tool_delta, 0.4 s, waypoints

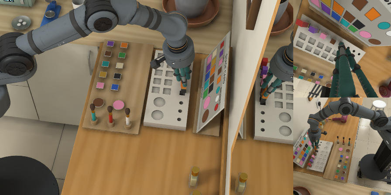R 146 1364 1044, 17 98 7, 91 -13 -40, 22. Base. Camera 1477, 1 82 58, 100 -1 0

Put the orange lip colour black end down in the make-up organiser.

R500500502500500500494 B500500500
